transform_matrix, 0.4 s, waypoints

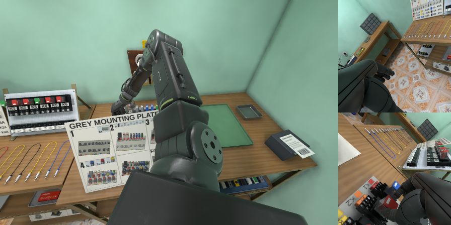R 473 -511 885, 3 -1 -100, 90 43 2, 7, tips 15 26 104, 14 54 105, 5 38 53, -9 36 47, -18 35 43. L 507 257 1160, 0 0 -100, -100 0 0, 81, tips 13 10 103, 18 -89 104, 3 -90 105, -11 -90 102, -24 -88 86. Base. Head -75 43. Camera 75 -81 1407, 19 -71 -68, -97 -26 0
right matrix: -0.433 0.901 0.030 0.473 0.901 0.433 -0.010 -0.511 -0.022 0.022 -1.000 0.885; gripper: 0.007; thumb: 0.015 0.026 0.104; index: 0.014 0.054 0.105; middle: 0.005 0.038 0.053; ring: -0.009 0.036 0.047; little: -0.018 0.035 0.043
left matrix: 0.000 -1.000 -0.002 0.507 -1.000 0.000 0.001 0.257 -0.001 0.002 -1.000 1.160; gripper: 0.081; thumb: 0.013 0.010 0.103; index: 0.018 -0.089 0.104; middle: 0.003 -0.090 0.105; ring: -0.011 -0.090 0.102; little: -0.024 -0.088 0.086
base: 0.000 0.000 0.000
head: -1.309 0.751

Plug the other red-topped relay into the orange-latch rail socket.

right matrix: -0.432 0.901 0.030 0.472 0.901 0.433 -0.010 -0.510 -0.022 0.023 -0.999 0.880; gripper: 0.000; thumb: 0.015 0.046 0.096; index: 0.016 0.033 0.097; middle: 0.005 0.037 0.053
left matrix: 0.000 -1.000 -0.002 0.507 -1.000 0.000 -0.001 0.257 0.001 0.002 -1.000 1.160
